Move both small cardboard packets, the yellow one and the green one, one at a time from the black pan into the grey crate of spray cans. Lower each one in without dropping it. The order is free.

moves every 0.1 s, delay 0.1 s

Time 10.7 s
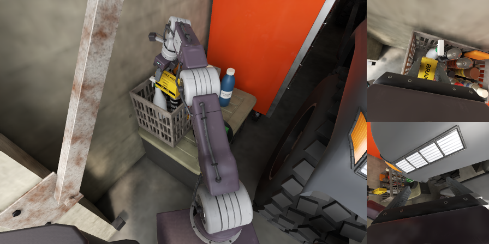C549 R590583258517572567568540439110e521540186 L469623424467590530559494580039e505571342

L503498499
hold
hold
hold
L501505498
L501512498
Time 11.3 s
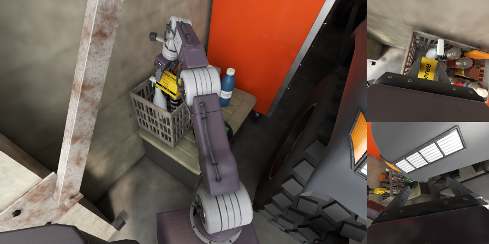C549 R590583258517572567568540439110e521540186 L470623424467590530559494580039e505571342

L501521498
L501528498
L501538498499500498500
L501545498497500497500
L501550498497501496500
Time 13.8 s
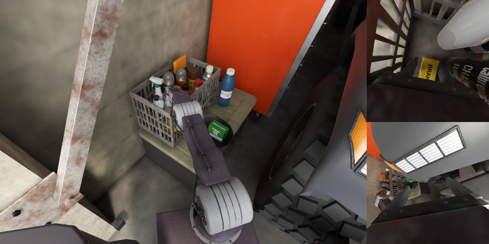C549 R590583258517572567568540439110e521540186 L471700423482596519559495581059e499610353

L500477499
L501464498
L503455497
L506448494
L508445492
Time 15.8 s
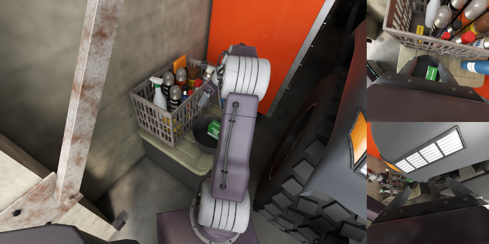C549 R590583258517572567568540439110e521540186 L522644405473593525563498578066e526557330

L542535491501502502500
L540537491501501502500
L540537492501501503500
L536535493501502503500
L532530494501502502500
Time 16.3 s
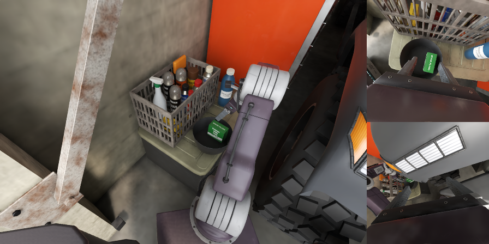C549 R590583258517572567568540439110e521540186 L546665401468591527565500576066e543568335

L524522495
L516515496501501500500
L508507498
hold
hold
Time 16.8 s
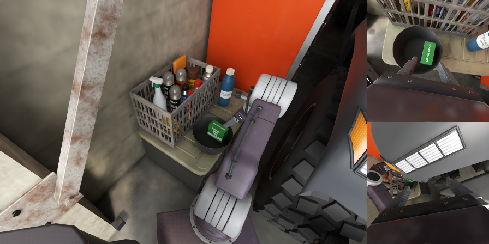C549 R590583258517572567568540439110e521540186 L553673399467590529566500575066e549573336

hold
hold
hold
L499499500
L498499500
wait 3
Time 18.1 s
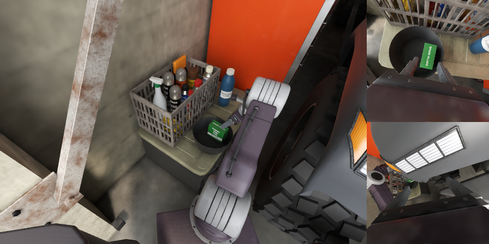C549 R590583258517572567568540439110e521540186 L549681402466590529566501575059e549578339

L495533504
L498528502
L499523500
L500517499
L500511499
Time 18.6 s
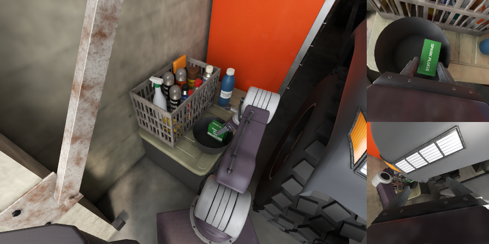C549 R590583258517572567568540439110e521540186 L547697404466590529566500575059e549590344

L501505500
hold
hold
L499499499500500500487
hold
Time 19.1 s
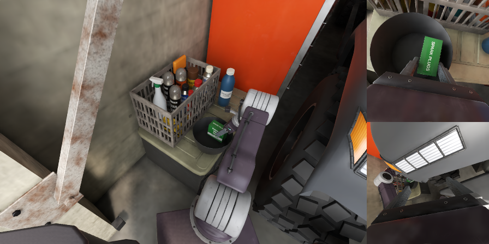C549 R590583258517572567568540439110e521540186 L547699404466590529566500575059e550592345

hold
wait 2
L500498500500500500495
hold
hold
L500489499
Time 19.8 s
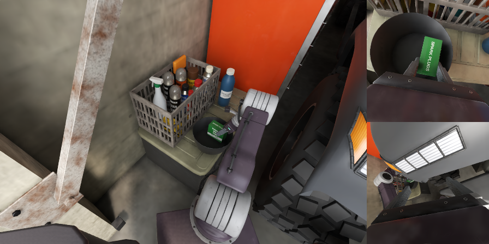C549 R590583258517572567568540439110e521540186 L547699404466590529566500575049e549592345

L500477499
L501463499
L500453499
L499446500
L497443501
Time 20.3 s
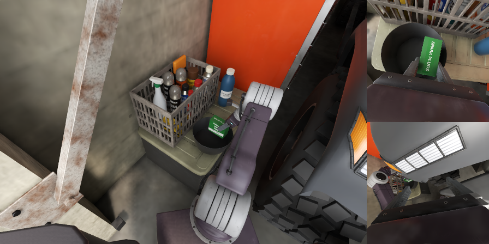C549 R590583258517572567568540439110e521540186 L547686404467590529566500575049e548582341

L491442502501499501500
L485443503501499502500
L481444504501499502500
L480445505501499502500
L479445505501498502500
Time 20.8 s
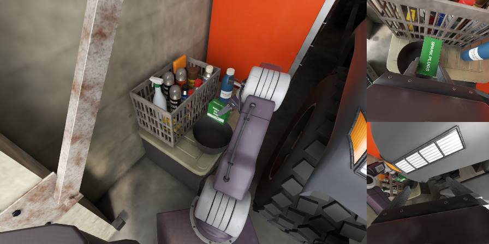C549 R590583258517572567568540439110e521540186 L541654406465589530565500576049e540564333

L477446506
L471450507501499502500
L465455508502499503500
L457465510502498503500
L451475512
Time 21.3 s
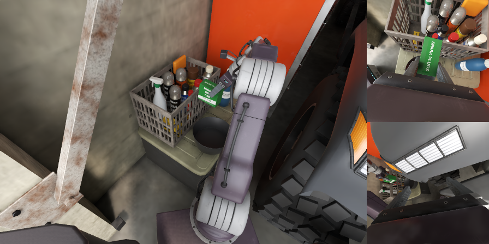C549 R590583258517572567568540439110e521540186 L528630409462588530563501577049e533558329

L447486513501498502500
L445493513
L444498513502499503500
L444500514502499503500
L445500514
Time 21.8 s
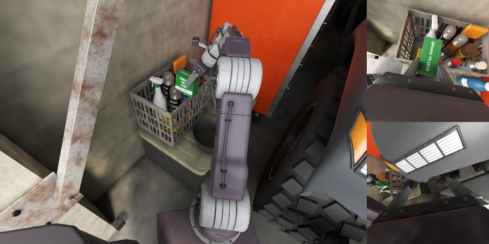C549 R590583258517572567568540439110e521540186 L497624417459586530561502579049e520560333

L445500514501499502500
L445500513502498502500
L446500513502498503500
L452500512
L459500510501499502500
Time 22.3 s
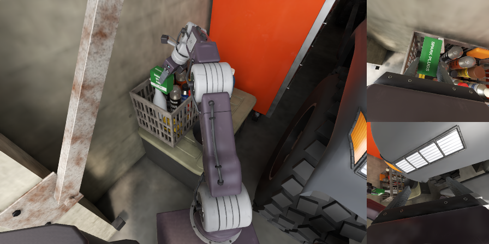C549 R590583258517572567568540439110e521540186 L471624423456585530559502580049e510567340

L470499508
L480499506
L491498503501500501500
L497498500501500501500
hold
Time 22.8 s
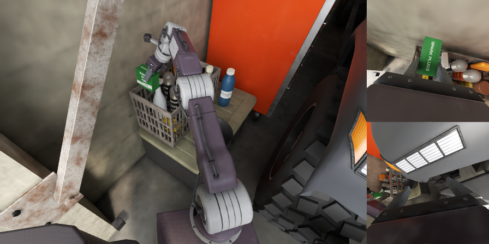C549 R590583258517572567568540439110e522540186 L457625427455584530559502581049e503579345

hold
hold
hold
L502498499
L502498500
L502498500
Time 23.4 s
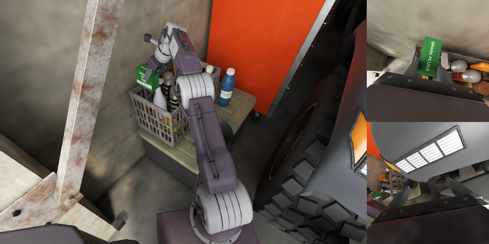C549 R590583258517572567568540439110e522540186 L457624427454583531559502581049e503578345

hold
hold
hold
L501504499
L501511499
L501519499
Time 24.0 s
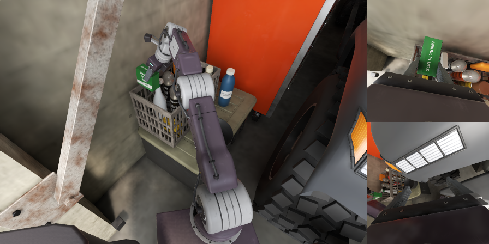C549 R590583258517572567568540439110e521540186 L457625427454584531559502581049e503578345

L500527499
L501536499500500500500
L501543499499500499500
L502547498499500498500
L501549498499500498500
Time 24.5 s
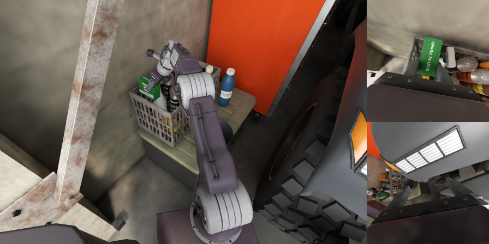C549 R590583258517572567568540439110e521540186 L457642427455584530559503581049e503578345

L501548498499500498500
L501548499499500498500
L501549499499500498500
L501548499498500498500
L502545499498500498500
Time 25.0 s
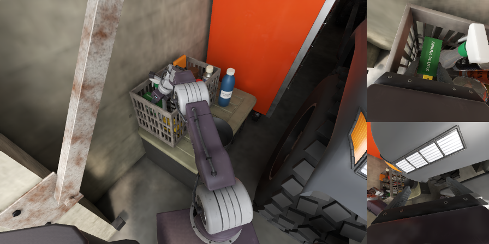C549 R590583258517572567568540439110e522540186 L457669427458586528559502581049e501589349

L502542499499500498500
L501536499499500498500
L500531499499500498500
L501524500
L501519500
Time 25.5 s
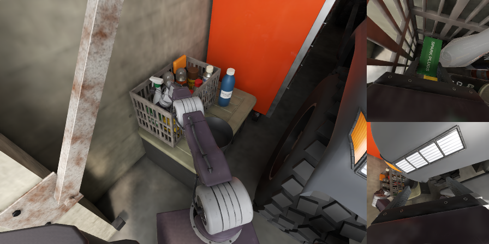C549 R590583258517572567568540439110e522540186 L457691427462589525558503581049e499607352

L501512500500500500500
L500508499500500500515
hold
hold
hold
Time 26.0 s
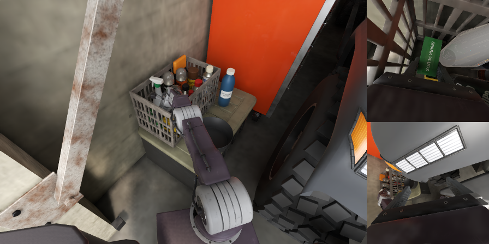C549 R590583258517572567568540439110e522540186 L457698427462589524558502581063e499615352

hold
hold
L501490500
L501480500
L501468498
L502460497
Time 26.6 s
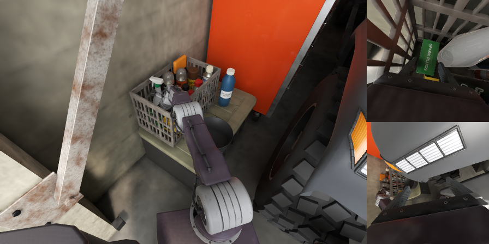C549 R590583258517572567568540439110e522540186 L458693427462589525558502581064e499611353

L505452496
L508449495
L510448493
L511448491
L512448491
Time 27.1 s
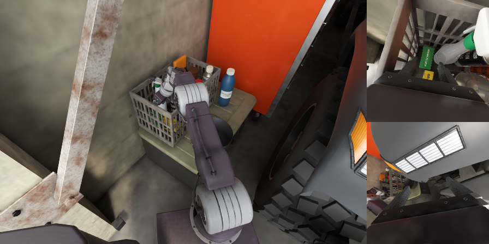C549 R590583258517572567568540439110e521540186 L461668425462589525559502581064e501589350

L513448491
L515449490
L517450489499500500540
L520453486499500500540
L523457483500500499540
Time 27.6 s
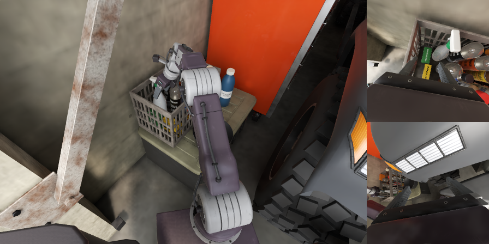C549 R590583258517572567568540439110e521540186 L468641420462589525559502581079e506572342

L524463482500500499516
L524470483
L519479487
L514487490
L508493494
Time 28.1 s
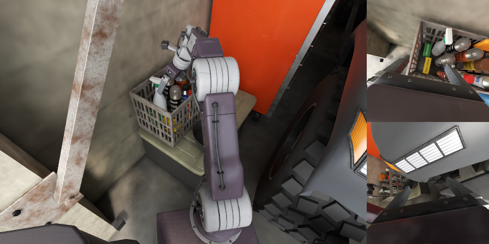C549 R590583258517572567568540439110e521540186 L479626412463589525559502581110e512559332

hold
hold
hold
hold
hold
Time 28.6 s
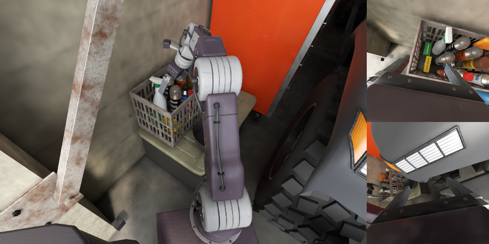C549 R590583258517572567568540439110e521540186 L480625411463589525559502581110e512558331

hold
hold
hold
hold
hold
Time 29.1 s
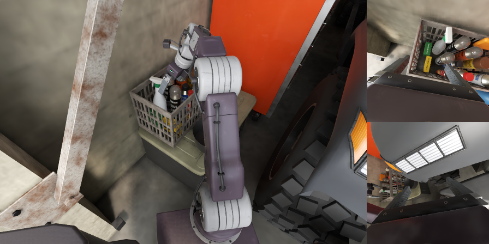C549 R590583258517572567568540439110e521540186 L480625411463589525559502581110e512558331

done
